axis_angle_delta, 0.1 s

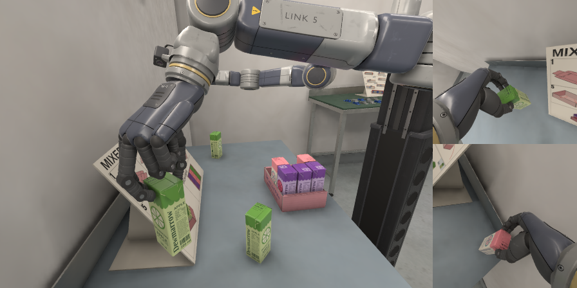R 601 -574 1036, 1 0 -100, 98 20 0, 43, tips 15 15 124, 24 73 125, 6 73 125, -10 42 56, -22 41 51. L 740 122 1141, 0 0 -100, -92 -39 0, 34, tips 15 -21 124, 24 -70 125, 6 -70 125, -11 -43 56, -22 -41 51. Base. Camera 754 389 1293, -34 -87 -37, -92 39 -7

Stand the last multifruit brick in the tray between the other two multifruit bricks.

right position: -1.5 5.2 2.0; rotation: 0.01 0.01 1.00 5.0; gripper: 2.8; thumb: 0.0 1.3 -0.2; index: 0.0 -0.6 -0.1; middle: 0.0 -0.7 -0.1; ring: 0.0 0.0 0.0; little: 0.1 -0.1 0.1
left position: -0.1 0.0 0.1; rotation: -0.85 -0.50 -0.14 0.1; gripper: 2.0; thumb: 0.1 -1.1 -0.2; index: 0.0 0.4 -0.1; middle: 0.0 0.5 -0.2; ring: 0.0 0.0 0.0; little: 0.1 0.1 0.1
base: 0.0 0.0 0.0
